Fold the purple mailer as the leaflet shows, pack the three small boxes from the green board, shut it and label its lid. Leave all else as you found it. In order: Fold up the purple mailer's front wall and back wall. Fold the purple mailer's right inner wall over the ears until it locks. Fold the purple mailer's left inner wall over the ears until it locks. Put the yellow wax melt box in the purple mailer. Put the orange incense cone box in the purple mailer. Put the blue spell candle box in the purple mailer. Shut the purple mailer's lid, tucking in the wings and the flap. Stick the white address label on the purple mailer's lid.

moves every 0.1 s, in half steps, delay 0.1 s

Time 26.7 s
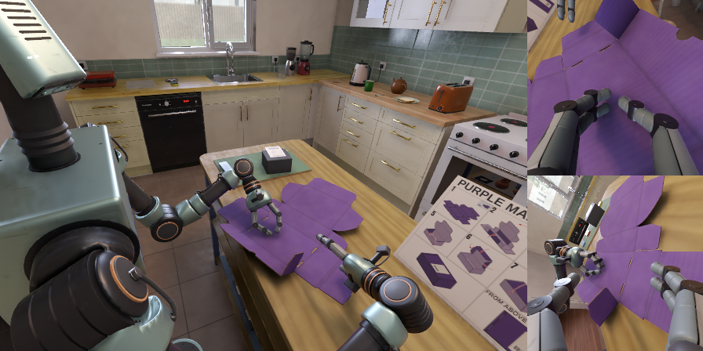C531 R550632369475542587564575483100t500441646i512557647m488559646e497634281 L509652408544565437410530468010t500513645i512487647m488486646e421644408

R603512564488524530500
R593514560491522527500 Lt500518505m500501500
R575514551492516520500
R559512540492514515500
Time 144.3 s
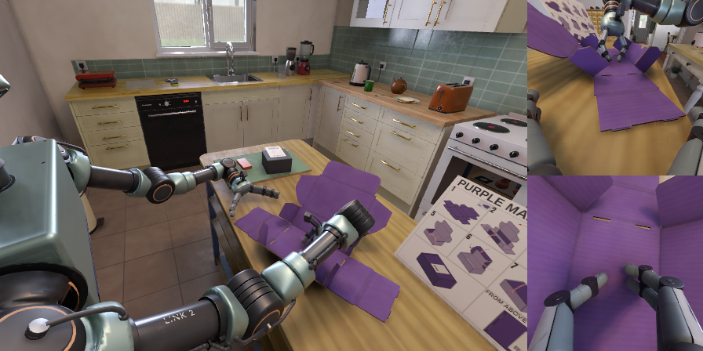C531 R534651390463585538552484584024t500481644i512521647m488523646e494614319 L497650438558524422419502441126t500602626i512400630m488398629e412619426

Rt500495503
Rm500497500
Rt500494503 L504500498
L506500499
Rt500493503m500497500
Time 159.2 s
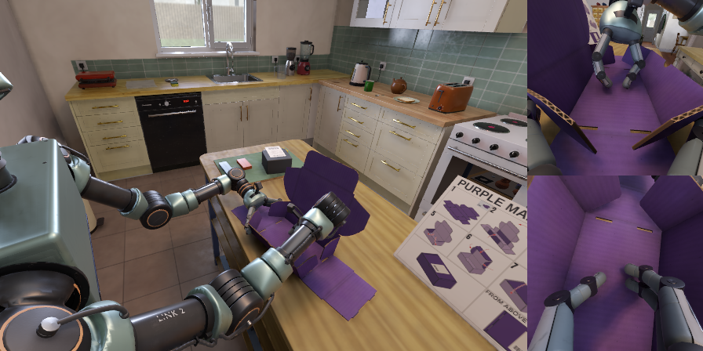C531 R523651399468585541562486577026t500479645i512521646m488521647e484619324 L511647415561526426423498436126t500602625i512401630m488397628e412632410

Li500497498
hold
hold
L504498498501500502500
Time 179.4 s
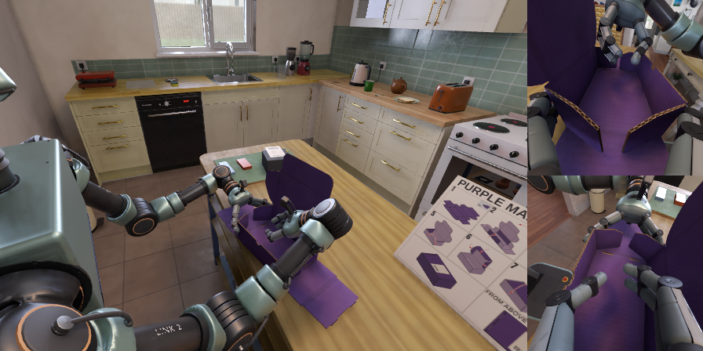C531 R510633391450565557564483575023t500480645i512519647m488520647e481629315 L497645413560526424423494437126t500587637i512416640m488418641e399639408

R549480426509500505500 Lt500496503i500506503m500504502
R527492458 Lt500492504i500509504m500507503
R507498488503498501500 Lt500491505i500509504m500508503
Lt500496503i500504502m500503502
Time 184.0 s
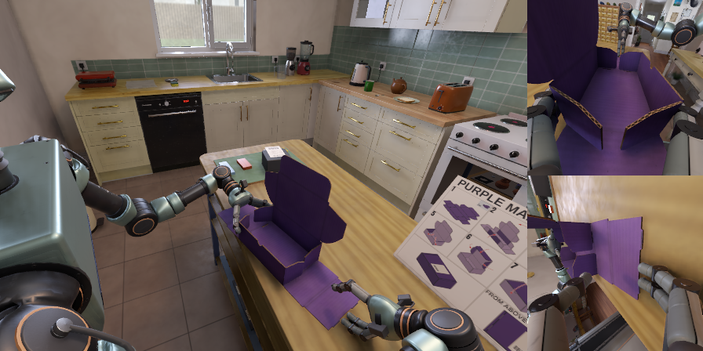C531 R549646340452561563537579452065t500458646i512540647m488540646e503622275 L497645413560526424423494437126t500585640i512418642m488419642e400639408

R491488509504502503500m500501501
R494478505510502506500
R495468503516500510500m500497501
R495462503519500513500m500494500
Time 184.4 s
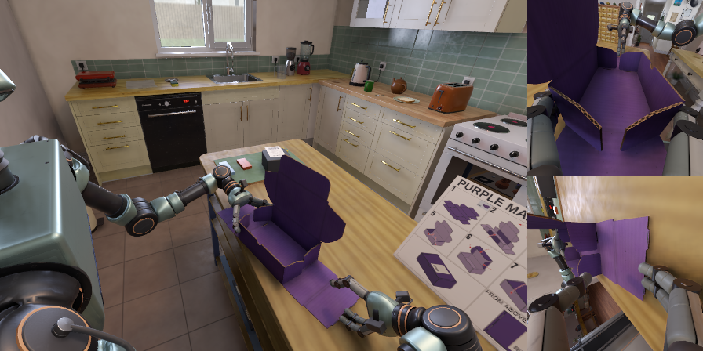C531 R548643341451558565535582454068t500458646i512541647m488546647e503623275 L497645413560526424423494437126t500585640i512417642m488419642e399639409

R491458509521500517500m500492500
R489458514525500519500m500490500
R485458520527500520500m500489500
R482464522527500520500m500489500
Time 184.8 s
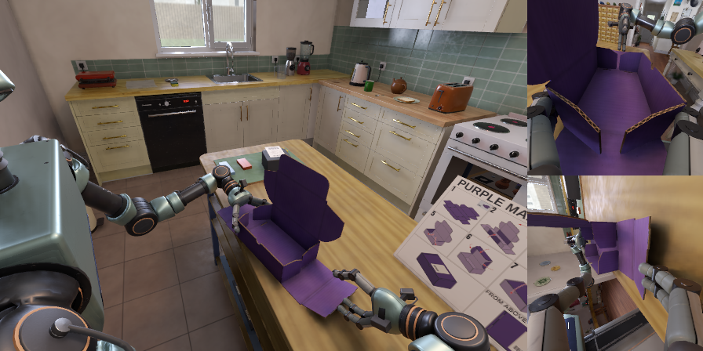C531 R547635342445542572525591466067t500458646i512541647m488544646e504621274 L497645413560526424423494437126t500586639i512416641m488418642e399639409

R484478518518500514500
hold
Rm500503501
Rm500505501
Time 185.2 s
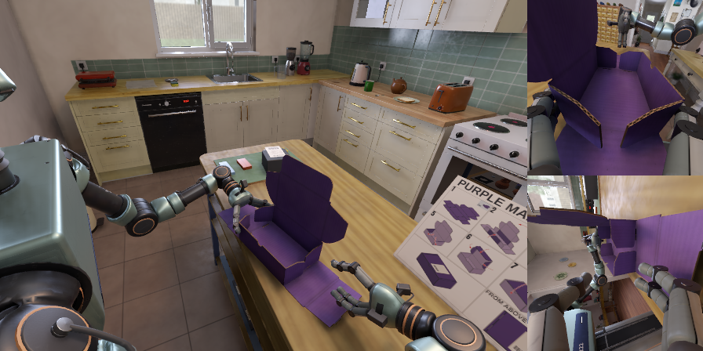C531 R545631345442531575518595475063t500458646i512541647m488535646e504622275 L497645413560526424423494437126t500585639i512417642m488419642e400639408

Rm500505500
hold
R507506488492500493500
R521524470478500482500
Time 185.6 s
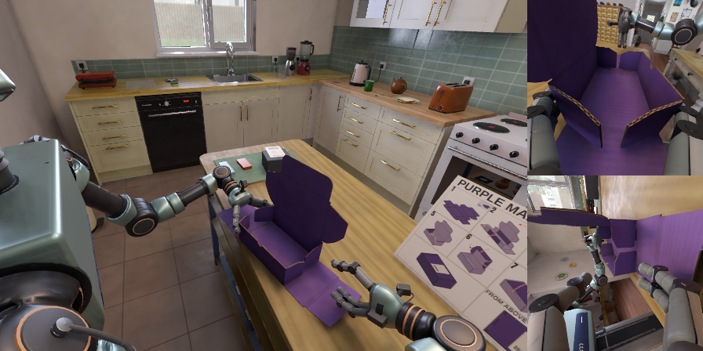C531 R545631345442531575518595475065t500458646i512541647m488541647e504622274 L497645413560526424423494437126t500585639i512417642m488419642e400639408

R527538463468500475500
R521546470468500475500
R511546481474500479500
R500542496482500486500
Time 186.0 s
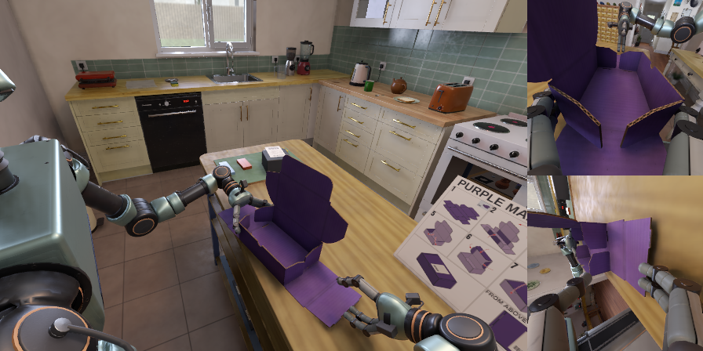C531 R550640339449554567533584457066t500458646i512541647m488541647e505620274 L497645413560526424423494437126t500585639i512417642m488419642e400639408

R494532505489500492500
R489514510
R486502513
R486498513
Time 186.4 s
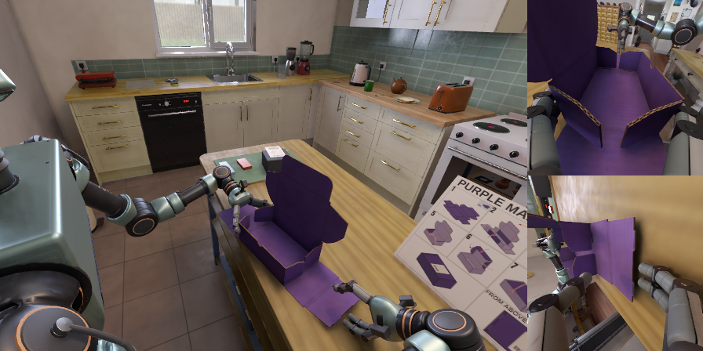C531 R549646339452561563537579452065t500458646i512540647m488540647e504622275 L497645413560526424423494437126t500585639i512417642m488419642e400639408

R488490512503502501500
R491478509507502506500
R494468505511500508500
R494466505511500510500
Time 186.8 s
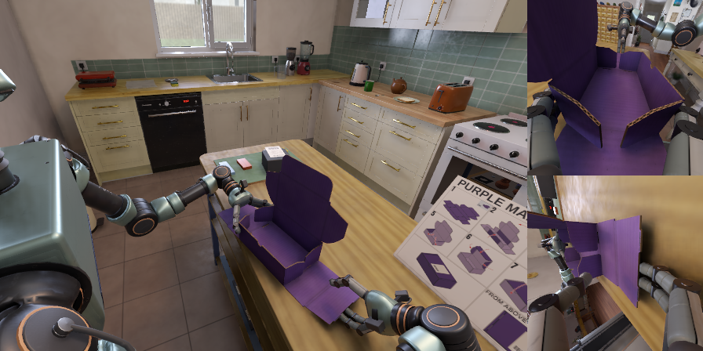C531 R548643342451558565535581454066t500458646i512541647m488541647e503623275 L497645413560526424423494437126t500585639i512417642m488419642e400639408

R493466508511500510500
R489466510513500509500
R487468510513500509500
R486470513513500509500
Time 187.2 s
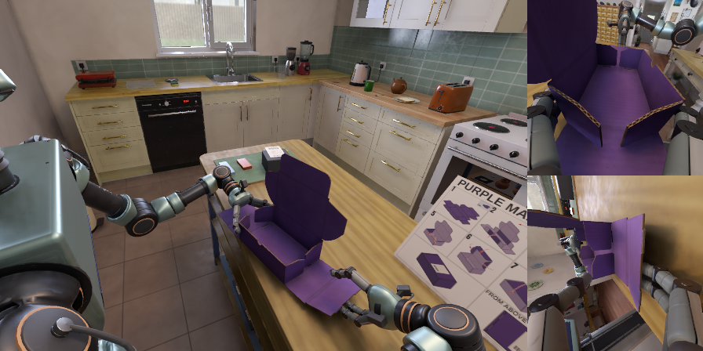C531 R546636344447549570529587461066t500458646i512541647m488541647e504622275 L497645413560526424423494437126t500585639i512417642m488419642e400639408

R490476511511500508500
R494486505507500506500
hold
hold
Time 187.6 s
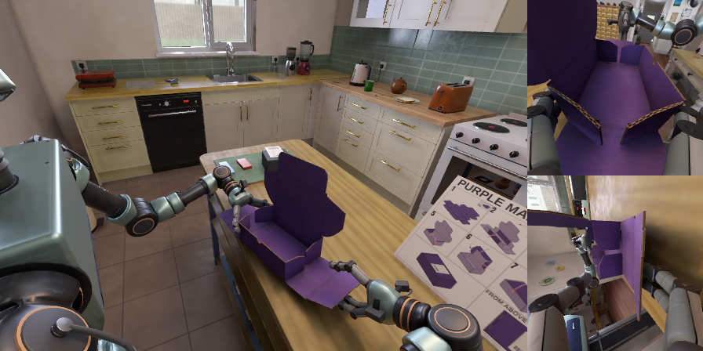C531 R545633346445541573525591467066t500458646i512541647m488541647e504622275 L497645413560526424423494437126t500585639i512417642m488419642e399639408

Rm500499500
R497500499499502498500t500505500i500495500m500495500
R496504500499506494500
R496508500501510493500t500505500i500495500m500499500
R496512497501512493500t500505500i500495500m500502500
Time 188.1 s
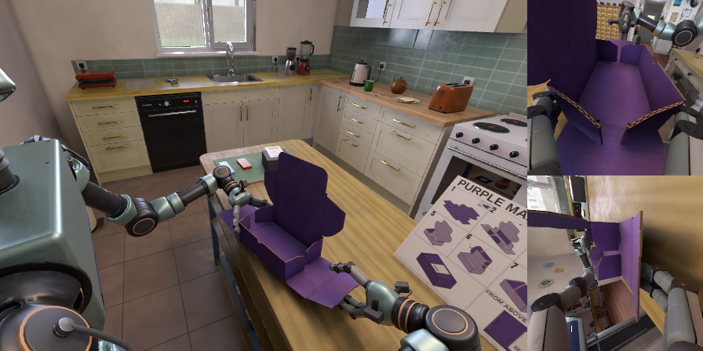C531 R545633346448543574526590466059t500462646i512538647m488538647e503623273 L497645413560526424423494437126t500585639i512417642m488419642e400639408

R498512496499510494500t500505500i500499500m500502500
R498512496499510494500t500505500
R496510497499510494500t500506500i500501500
R496510497499508494500t500506500
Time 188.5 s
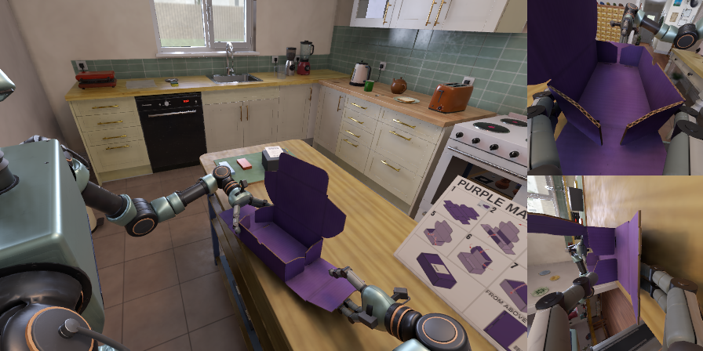C531 R545636345456545578527589464053t500468646i512537647m488540647e500626269 L497645413560526424423494437126t500585639i512417642m488419642e400639408

R496510497501508493500t500506500
R498512496501508493500t500506500
R498512496499508494500t500506500
R498512496499508494500t500506500
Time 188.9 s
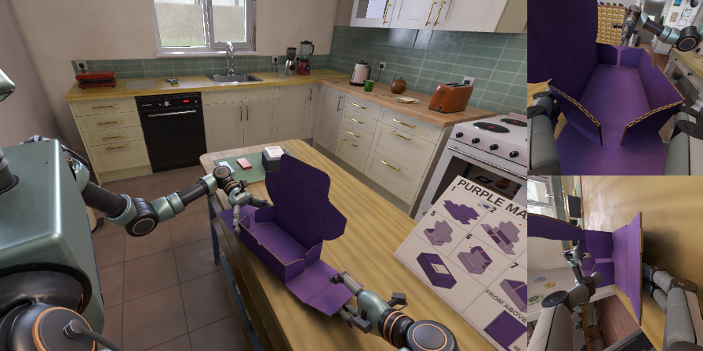C531 R545639345463547580529588462046t500475646i512537647m488540647e497629265 L497645413560526424423494437126t500585639i512417642m488419642e400639408

R498510496499508494500t500506500
R498510496502508495500t500506500
R498508496500508496500t500506500
R498508496500506496500t500506500
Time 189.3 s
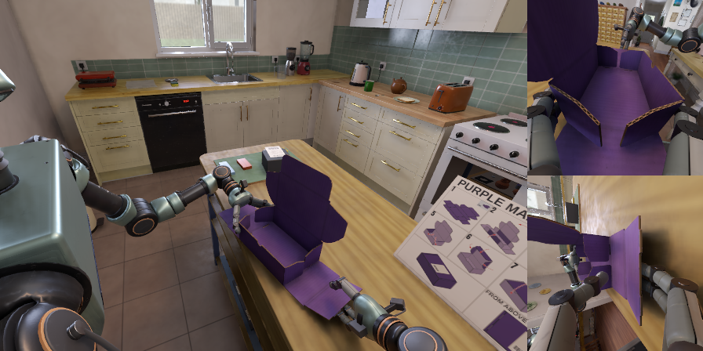C531 R545642344469548582530587460039t500483646i512537647m488540647e494630261 L497645413560526424423494437126t500585639i512417642m488419642e400639408

R501506497500506496500t500506500
R499506498498504496500t500506500
R499502498498502496500t500506500
Rt500502499i500499499m500499500
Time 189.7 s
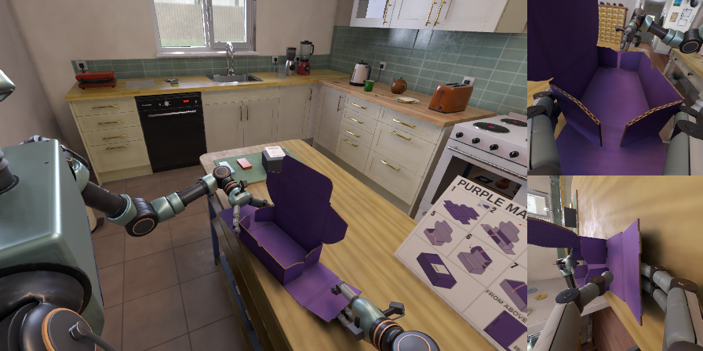C531 R546644344474550583531585458032t500490646i512537647m488540647e492631258 L497645413560526424423494437126t500585639i512417642m488419642e400639408

Rt500504498i500495499m500496500
Rt500507496i500492499m500492499
Rt500510495i500490499m500490499
hold
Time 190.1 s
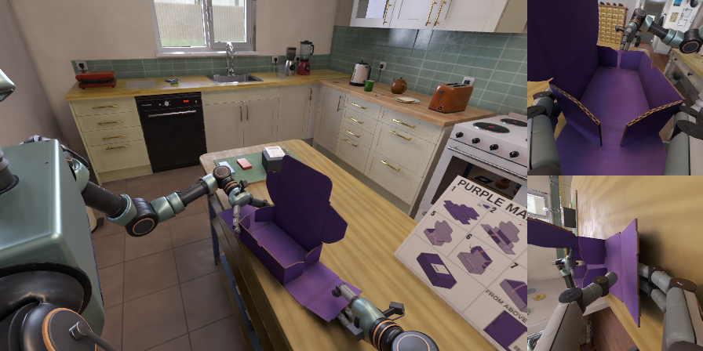C531 R546644344474550583532585458020t500496643i512532646m488535646e492631258 L497645413560526424423494437126t500585639i512417642m488419642e400639408

Rt500506498i500494499m500494499
Rt500504500i500495500m500496500
Rt500503500i500495499m500496499
Rt500503500i500495500m500496500
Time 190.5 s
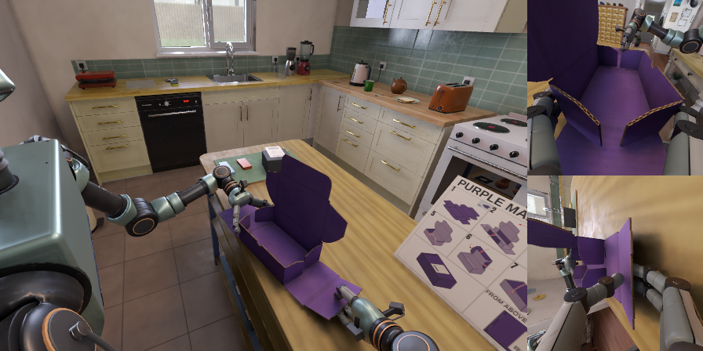C531 R546644344474550583532585458006t500504641i512526646m488527645e492631258 L497645413560526424423494437126t500585639i512417642m488419642e400639408

Rt500503500
Rt500503500i500496500m500497500
R496496500499500498500t500503500i500495499m500497500
R495492498491502491500t500503499i500494498
R491486500481504483500i500493499m500497500
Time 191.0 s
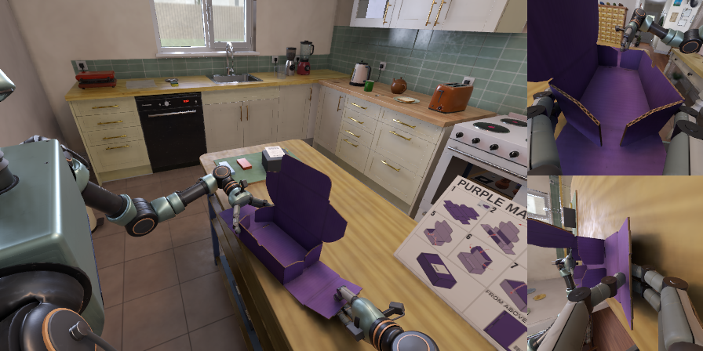C531 R546644344474550582532585458000t500507641i512524646m488524645e492631258 L497645413560526424423494437126t500585639i512417642m488419642e400639408

R487478506477506480500
R486472513478504482500
R484468518481502483500i500493498m500497499
R484468518481500483500
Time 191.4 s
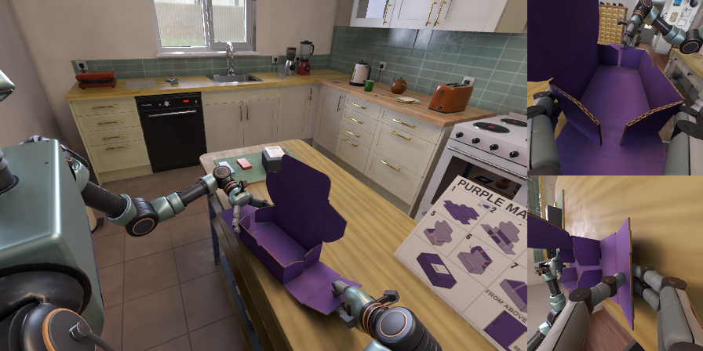C531 R544640345484564575541573446000t500507642i512523646m488523646e492632259 L497645413560526424423494437126t500585639i512417642m488419642e400639408

R483470519482500484500
R481472520482502484500
R480472523483502484500
R480474523483500484500
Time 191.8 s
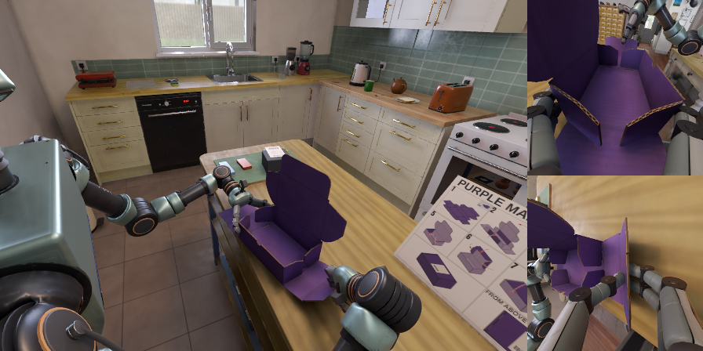C531 R541635348493575565548560436000t500506642i512523646m488523645e492633268 L497645413560526424423494437126t500585639i512417642m488419642e400639409

R482476522482500486500t500504498
R482478522483500488500
R487484515
hold
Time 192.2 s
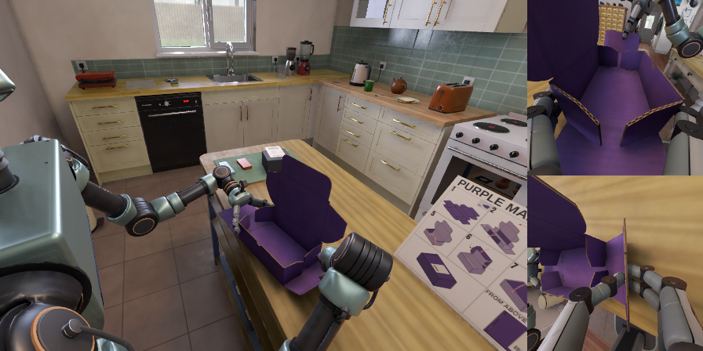C531 R538630353502583555553546429000t500506642i512523646m488523645e491634283 L497645413560526424423494437126t500585639i512417642m488419642e400639409

Rt500504497
hold
R496498500t500503498i500496499m500498500
R492494502t500501500i500499500m500499500
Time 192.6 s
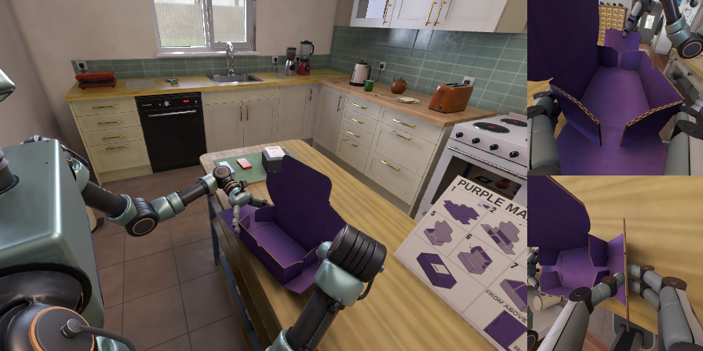C531 R538630353502584554554545428000t500506642i512523646m488523645e490634285 L497645413560526424423494437126t500585639i512417642m488419642e400639409

R487490504503500501500t500499500i500501500m500501500
R485488505504502505500t500498500i500502500m500502500
R485490505505502506500t500497500i500503500m500503500
R487488506506500508500t500495501i500504500m500504500
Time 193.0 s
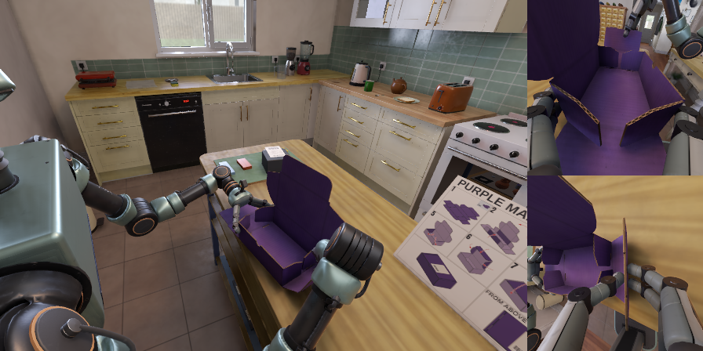C531 R536628354502583556553547429003t500505642i512525646m488525646e490634285 L497645413560526424423494437126t500585639i512417642m488419642e400639409

R488488508508498512500t500477502i500513500m500513500
R489486510509496514500t500470503i500523499m500524500
R490488511510494515500t500468503i500531498m500531499
R492486511512494516500t500473501i500527497m500527497
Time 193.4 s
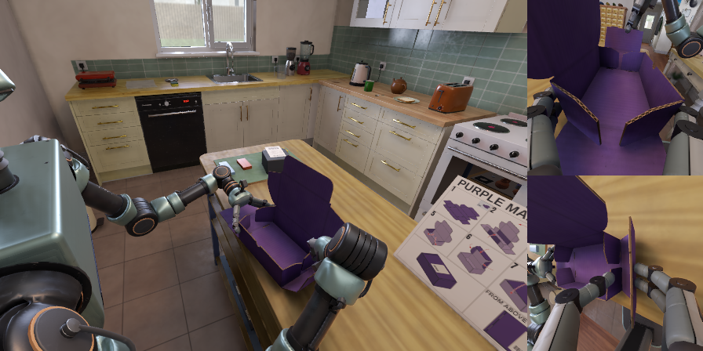C531 R533626356495580560550554432037t500485645i512538647m488540646e491633285 L497645413560526424423494437126t500585639i512417642m488419642e400639409

R492486511513494518500i500518497m500519497
R494486510512492521500m500509498
R492486511512492521500i500501500m500502500
R494486510514492520500i500496502m500496501
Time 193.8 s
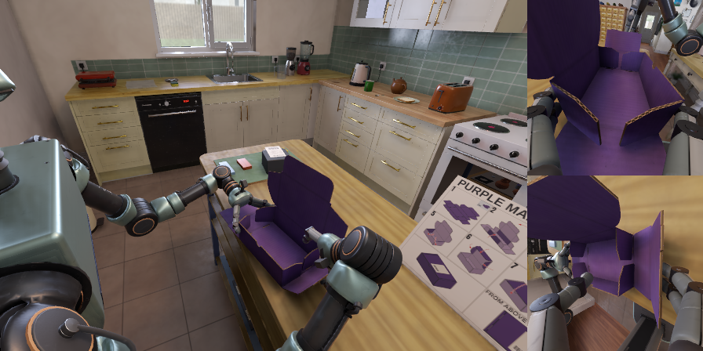C531 R532623359481573565545566439091t500459646i512566643m488568644e494631283 L497645413560526424423494437126t500585639i512417642m488419642e400639408

R494486510515490522500i500492503m500493502
R493486508515490522500i500490503m500491503
R493488508514492520500i500490502m500490502
R494492505509494514500i500490502m500491502
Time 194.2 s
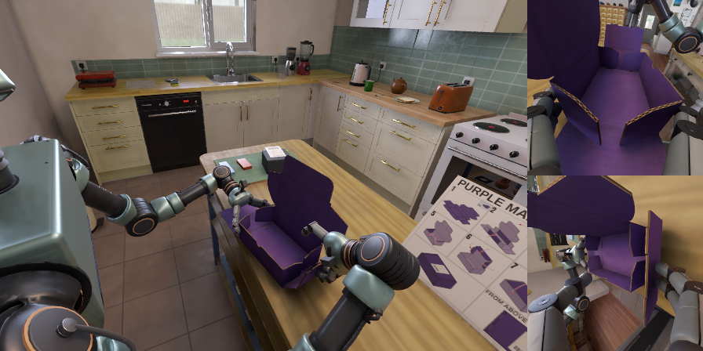C531 R530621361466563570538577449087t500458646i512561645m488563645e496629282 L497645413560526424423494437126t500585639i512417642m488419642e399639408

Ri500492501m500492501
Ri500493501m500493501
Ri500495500
Rm500496500
